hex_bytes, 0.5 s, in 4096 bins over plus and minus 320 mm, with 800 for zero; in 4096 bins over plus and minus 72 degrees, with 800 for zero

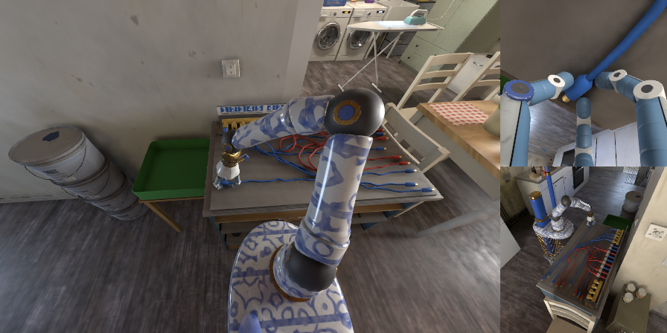R -108 619 377, -22 98 -2, 22 3 -97, 29, tips 0 -22 147, 19 12 145, -19 11 147. Base. Head -4 53. Camera 651, 0 80 60, 100 0 0

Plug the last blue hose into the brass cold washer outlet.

804800812800800800D4D8008088047FA7F88018067FC7FE800800800800800
